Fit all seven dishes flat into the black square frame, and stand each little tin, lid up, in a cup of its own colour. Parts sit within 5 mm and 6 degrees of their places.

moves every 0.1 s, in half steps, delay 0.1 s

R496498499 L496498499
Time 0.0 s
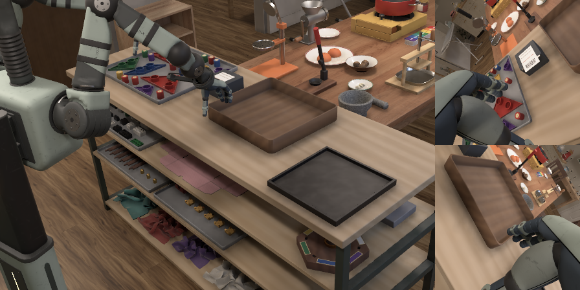C533 R481699617501600500557500582081t513490603i518589604m503590605r489590602e418607590 L421681698499600501443500418081t513510603i518411604m503411605r489410602e342613653

B501501497
B505505489
L497500500 B511510478
B516514468
R498500506 B521519457
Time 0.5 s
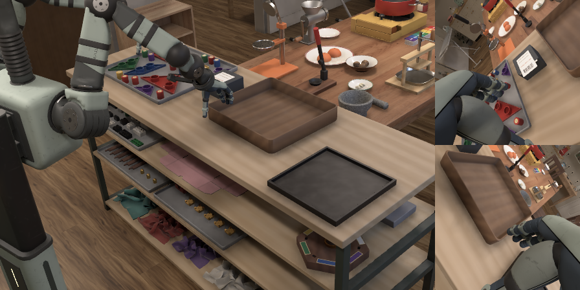C533 R482699614501600500562500579081t513490603i518589604m503590605r489590602e418607592 L427681698499600501438500422081t513510603i518411604m503411605r489410602e346613659

B526523448
B530526440
B533528433
B536530428
B538531426
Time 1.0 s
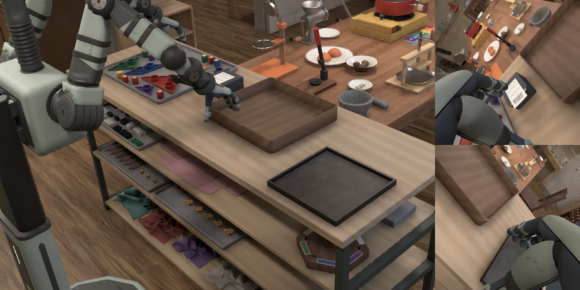C533 R486699603501600499580500560081t513490603i518589604m503590605r489590602e418607596 L455681698499600501420500440081t513510603i518411604m503411605r489410602e364613679

B539532423
B540532421
B540532422
B537531426
B535529429
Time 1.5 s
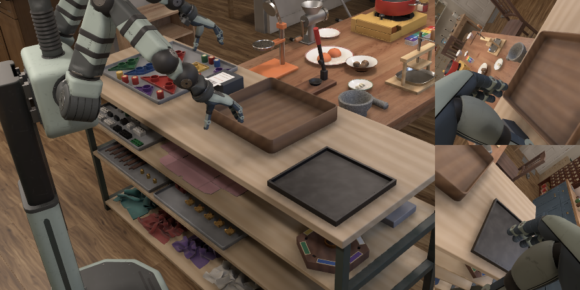C533 R487699590500600499593500537081t513490603i518589604m503590605r489590602e420607602 L482681691499600501407500464081t513510603i518411604m503411605r489410602e392613697

B532527435
B529525441
B525522449
B520518459
B515514469
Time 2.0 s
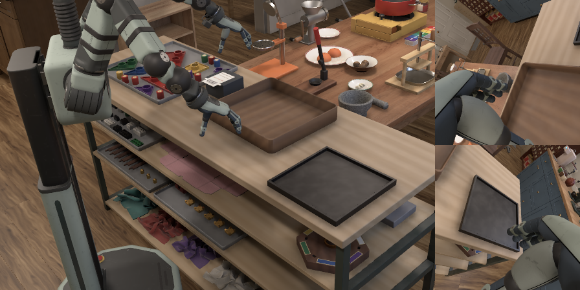C533 R485699579500600499599500515081t513490603i518589604m503590605r489590602e422607605 L502681678500600501401500485081t513510603i518411604m503411605r489410602e414613704

B511509479
B505504490
hold
hold
hold
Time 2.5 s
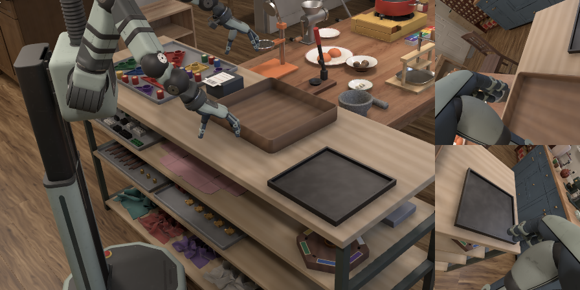C533 R484699577500600499599500512081t513490603i518589604m503590605r489590602e422607606 L504681676500600501401500488081t513510603i518411604m503411605r489410602e418612705

hold
hold
L498502502
R496512501e502514500 L496512501e502514500
R496528501e502532500 L496526501e502532500
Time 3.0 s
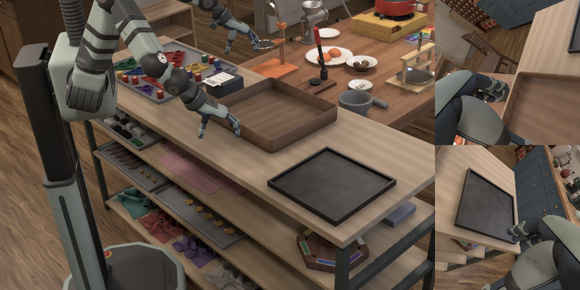C533 R484700578500600499599500512081t513490603i518589604m503590605r489590602e422608606 L504682676500600501401500488081t513510603i518411604m503411605r489410602e419614705

R496542501e504544499 L496540503e504544499
R498546502e506546499 L498546502e504546499
R498542502e504544499 L498544502e504544499
R498532502e498540502 L498534502e502542500
R496514503e498524502 L496516503e500526500
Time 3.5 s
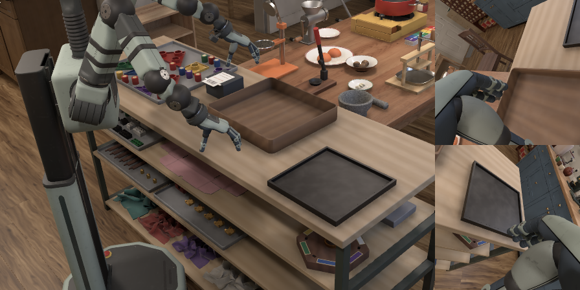C533 R484713577500600499599500512081t513490603i518589604m503590605r489590602e422620606 L505695676500600501401500488081t513510603i518411604m503411605r489410602e419625705

hold
R496496501
hold
hold
E501500
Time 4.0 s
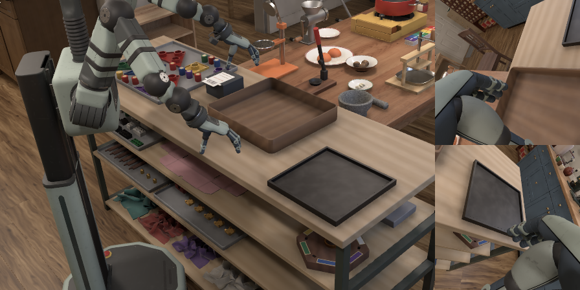C533 R484712577500600499599500512081t513490603i518589604m503590605r489590602e422620606 L504694676500600501401500488081t513510603i518411604m503411605r489410602e419626705

E514499
E541496
E575493
E601490
E610489
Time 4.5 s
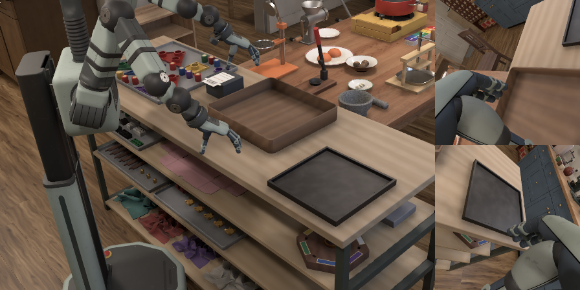C533 R484712577500600499599500512081t513490603i518589604m503590605r489590602e422620606 L504694676500600501401500488081t513510603i518411604m503411605r489410602e419626705

E599490
E570493
hold
hold
hold
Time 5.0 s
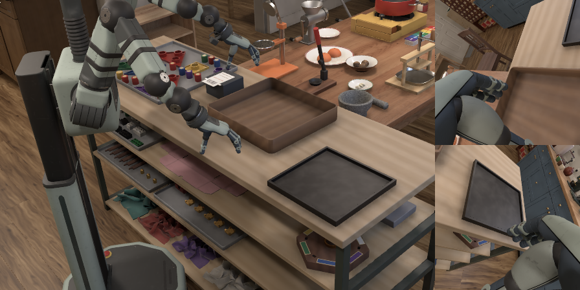C533 R484712577500600499599500512081t513490603i518589604m503590605r489590602e422620606 L504694676500600501401500488081t513510603i518411604m503411605r489410602e419626705

L497498501
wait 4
Li501500500r500509501
Lm501500500r500536496
Li502500500m502500500r502554473
Lr502544457
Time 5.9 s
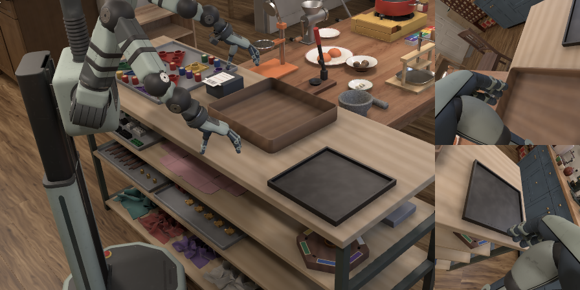C533 R484712577500600499599500512081t513490603i518589604m503590605r489590602e422620606 L504694676500600501401500488081t513510603i519411604m504411605r489434602e419626705

Lr502521462
Lr501504480
hold
Li500501501r500499495
L493502514500498500500t500497501i500506501m500504500
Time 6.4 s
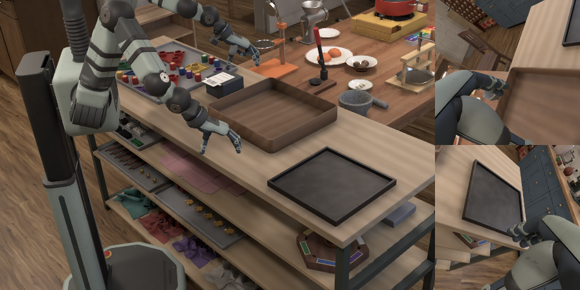C533 R484712577500600499599500512081t513490603i518589604m503590605r489590602e422620606 L504694676500600501401500488081t513511603i520411604m505411605r492467559e419626705

L490506535500496500500t500493501i500510501m500507500
L484510556500492500500t500490501i500511500m500510500
L479514574500488500500t500489500m500511500
L474518590500486500500t500489500i500506499m500511500
L470524599500486500500t500496500i500503500m500505500
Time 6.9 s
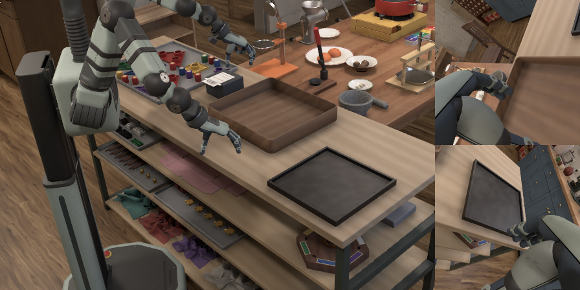C533 R484712577500600499599500512081t513490603i518589604m503590605r489590602e422620606 L500698692499600501402500479060t513497604i520425605m505424605r491466555e415624714

L467526604500484500500t500495500i500505500m500505500
L465526603500484500500t500495500i500502500m500502500
L463526602501484498500t500484499i500506500m500507499r500500498
L462526600501484498500t500498500i500501500m500502500r500501500
L459526598500484500500r500500501
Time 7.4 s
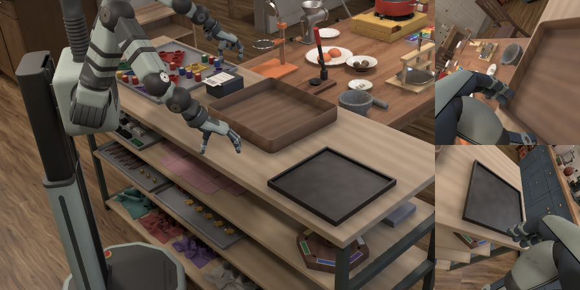C533 R484712578500600499599500512081t513490603i518589604m503590605r489590602e422620606 L491705720500600501406501465042t513486604i520431605m505431605r491466554e408624731

L456526599500482500500
L453528600500482500500m500499500
L452528599500484500500e469518558
L451526596500484500500e467522558
L449526595502482501500e466522552
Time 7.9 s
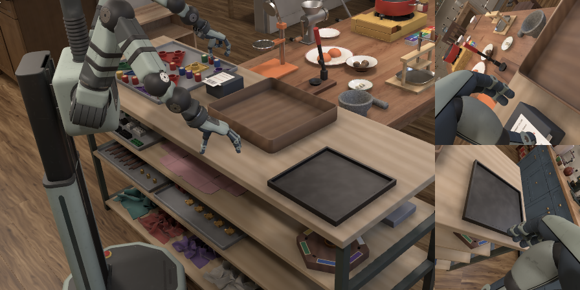C533 R484712578500600499599500512081t513490603i518589604m503590605r489590602e422620606 L481712745500600500412501452049t513491604i520430605m505430605r491466556e399628747

L447526594502482501500
L444526593500484500500
L448524579500486500500
L458520564500488500500e474512521
L465518554502488501500e501476471
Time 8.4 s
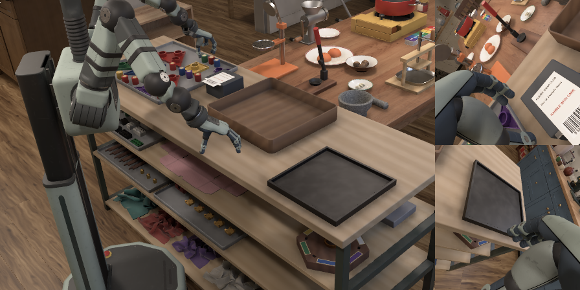C533 R484712578500600499599500512081t513490603i518589604m503590605r489590602e422620606 L467719769500600500420500439049t513491604i520430605m505430605r491466556e388633758

L462516555502488501500e511464454
L450516567500486500500e505476467
L439522579500484500500e500490487
L432526585500484500500e507496495
L429526586500482500500e515500496
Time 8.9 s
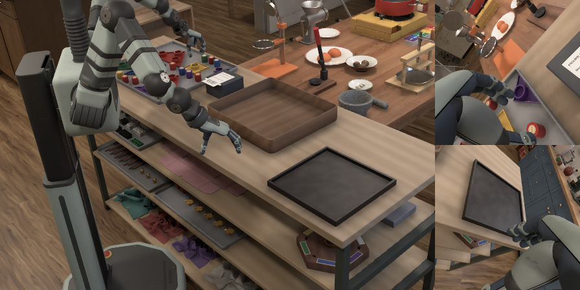C533 R484712578500600499599500512081t513490603i518589604m503590605r489590602e422620606 L452725790500600500430500429049t513491604i520430605m505430605r491466556e389628751

L430526584501482498500e523504498
L429524581501482498500e530510503
L425524577500482500500e531516510
L422524578500482500500e532522516
L420524577500482500500e533530523
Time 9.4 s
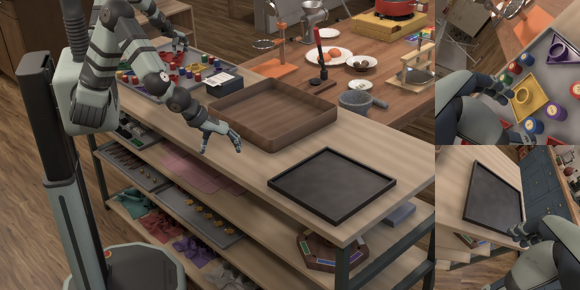C533 R484712578500600499599500512081t513490603i518589604m503590605r489590602e422621606 L433732813500600500443500418049t513491604i520430605m505430605r491466556e396631753

L419522574502484501500e531536528
L418520571502484501500e511538537
L417520571501482498500e483538543
L413520569501482498500e483542545
L413520564500484500500e484544541
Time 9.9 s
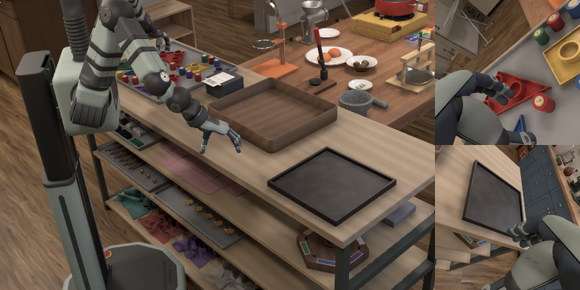C533 R484712578500600499599500512081t513490603i518589604m503590605r489590602e422621606 L410738833500600501457501410049t513491604i520430605m505430605r491466556e397641763

L413518564500484500500
L414516562500482500500
L410516561503482499500
L412514557503484499500e469552536
L420512550502486501500e474550530
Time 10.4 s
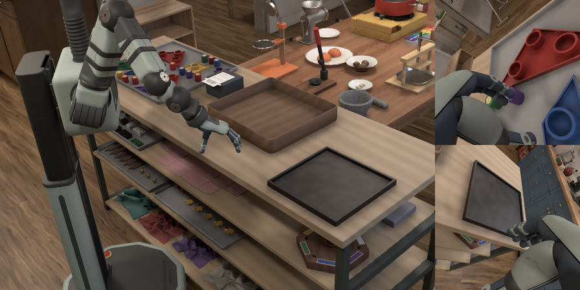C533 R484712578500600499599500512081t513490603i518589604m503590605r489590602e422621606 L387743851501600501472501404049t513491604i520430605m505430605r491466556e387654773

L433508541502488501500
L448506528500492500500
L464504518500494500500
L480500508e496516507
hold
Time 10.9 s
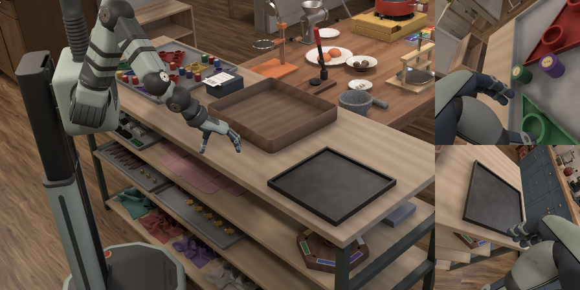C533 R484712578500600499599500512081t513490603i518589604m503590605r489590602e422621606 L375745858500600501478501402049t513491604i520430605m505430605r491466556e381661777

L499498497
hold
hold
hold
L497496496
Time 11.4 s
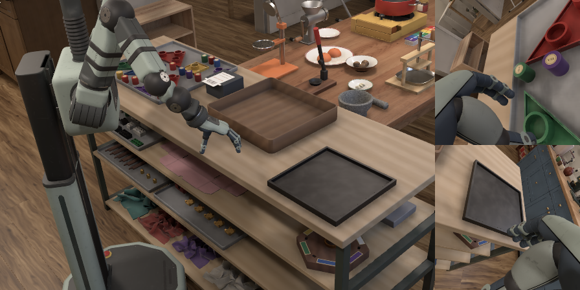C533 R484712578500600499599500512081t513490603i518589604m503590605r489590602e422621606 L375745858500600501478501402049t513491604i520430605m505430605r491466556e382662777

L497496496
L497496496
hold
hold
L494514495
L491528491503500499500
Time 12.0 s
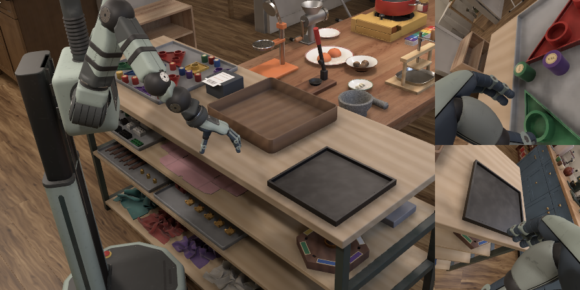C533 R484712578500600499599500512081t513490603i518589604m503590605r489590602e422621606 L374746858500600501478501402049t513491604i520430605m505430605r491466556e381662778

L491532491
L495530496
L498528499
L498526499
L499514497
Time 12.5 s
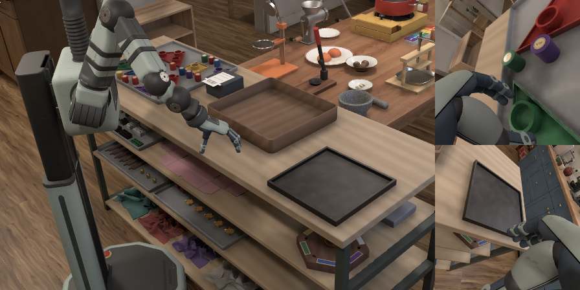C533 R484712578500600499599500512081t513490603i518589604m503590605r489590602e422621606 L373755857500600502478502402049t513491604i520430605m505430605r491466556e380667779

hold
L497498496
hold
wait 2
Lt502487500i498508500m498508500
Lt501484501i500505501m497506502
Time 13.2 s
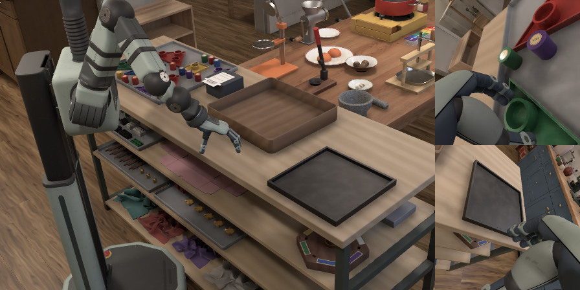C533 R484712578500600499599500512081t513490603i518589604m503590605r489590602e422621606 L373756857500600502478502402045t513489605i519432605m505431605r491466556e380667779

Lt503474495i500512498m498512497
Lt503472491i501512498m500512496
Lt503473490m501512496
hold
Li498513498m501511496
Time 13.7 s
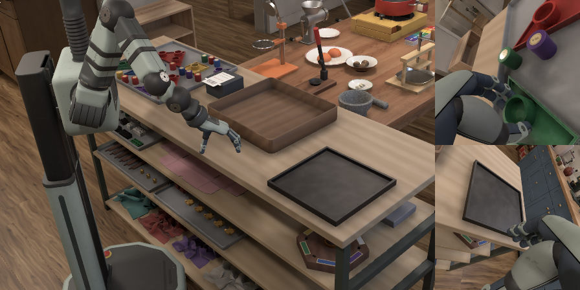C533 R484712578500600499599500512081t513490603i518589604m503590605r489590602e422621606 L373756857500600502478502402031t515479605i521434606m503436605r491466556e380667779

L499496497
Lt501476491i498514498
hold
hold
L499490497
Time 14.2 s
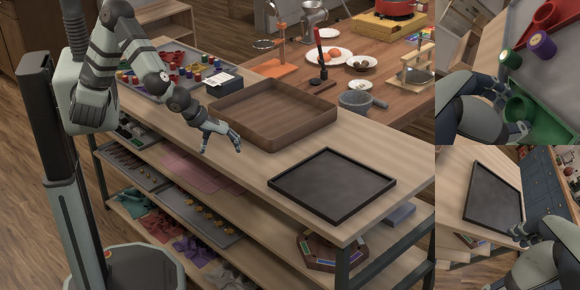C533 R484712578500600499599500512081t513490603i518589604m503590605r489590602e422621606 L373756857500600502478502402031t515479605i521433606m503436605r491466556e380667779

L499480497
L499468497
L498458499
L498450499
L499444497
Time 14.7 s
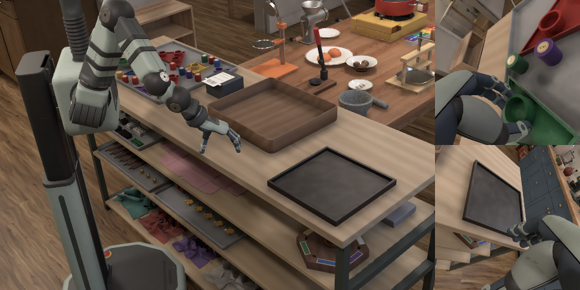C533 R484712578500600499599500512081t513490603i518589604m503590605r489590602e422621606 L373747857500600502478502402031t515479604i521433606m503436605r491466556e382662778

L502434492500498500500
L510426485500496500500
L530434461500490500500
L551446436499484502500
L563466422499480502500
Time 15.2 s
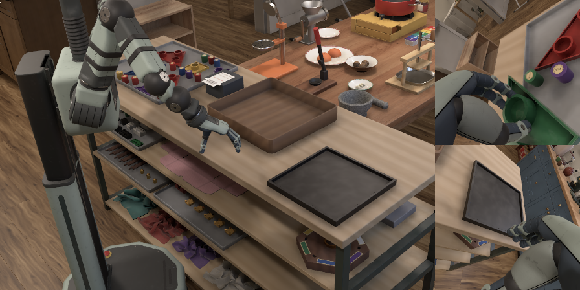C533 R484712578500600499599500512081t513490603i518589604m503590605r489590602e422621606 L380731849500600502486502401031t515478604i521433606m503436605r491466556e392647769

L568480415499480502500
L567488413499480502500
L565492412497478501500
L565492414497478501500
L566492414499478502500
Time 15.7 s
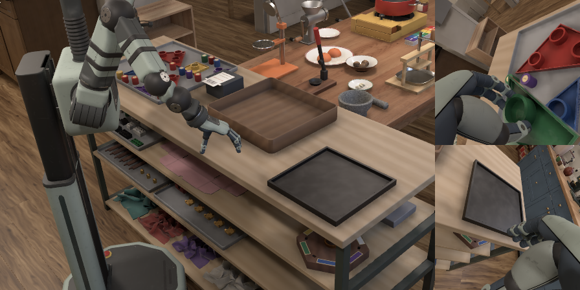C533 R484712578500600499599500512081t513490603i518589604m503590605r489590602e422620606 L397728828499600501504502400031t515478604i521433606m503436605r491466556e413636748

L568494415499478502500
L569496414499478502500
L569498414500480500500
L566500414500480500500
L566502414497478501500
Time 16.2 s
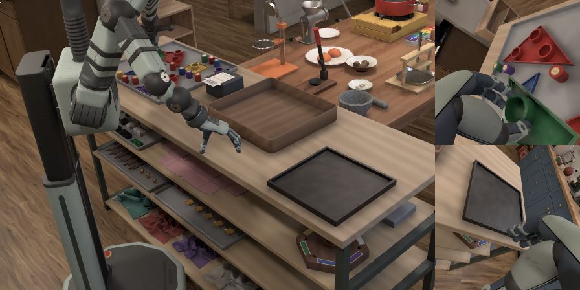C533 R484712578500600499599500512081t513490603i518589604m503590605r489590602e422620606 L418728803498600501526502403031t515478604i521433606m503436605r491466556e428635723

L565504416497478501500
L567506417500478500500e523518416
L567508417500478500500
L560508427497482501500e502506450
L550506440497484501500e492492480
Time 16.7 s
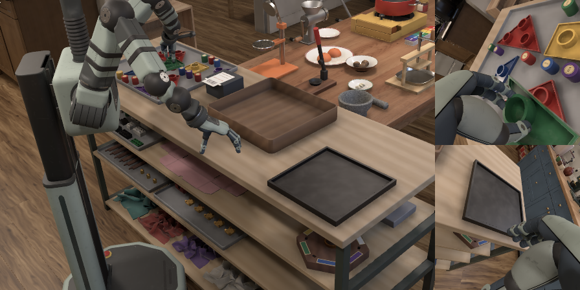C533 R484712577500600499599500512081t513490603i518589604m503590605r489590602e422621606 L436730780497600500544501410031t515478604i521433606m503436605r491466556e432639703

L536506453498488499500e490488497
L525508468498492499500e494490504
L512506484500496500500e497498505
L504500495
hold
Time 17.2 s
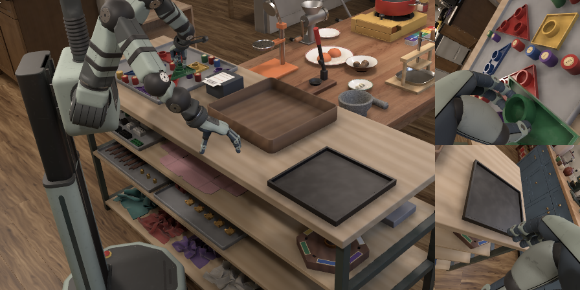C533 R484712578500600499599500512081t513490603i518589604m503590605r489590602e422621606 L442732773497600499550501414031t515478604i521433606m503436605r491466556e431637702

hold
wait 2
L497500501
hold
L497500501
hold
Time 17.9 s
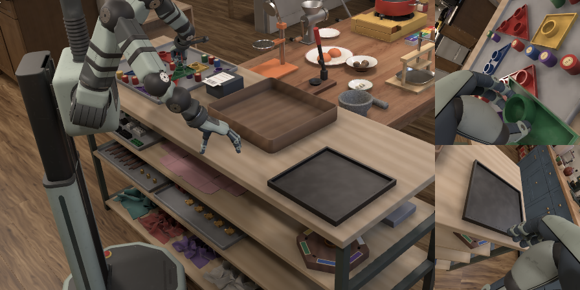C533 R484712578500600499599500512081t513490603i518589604m503590605r489590602e422621606 L442732773497600499550501414031t515478604i521433606m503436605r491466556e431637702

L497498501
hold
B501499500
B502496500
B505492500
B508487500
B511483500
